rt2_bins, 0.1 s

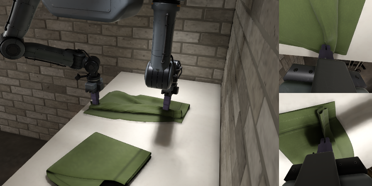R 322 -187 41, -25 0 -97, -97 -1 25, 2. L 221 167 38, 6 0 -100, -100 0 -6, 2. Base. Camera -781 -510 658, 83 36 -43, 41 -91 3

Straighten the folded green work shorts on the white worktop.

0 127 128 132 128 120 128 255 126 128 132 128 123 128 255 128 128 128
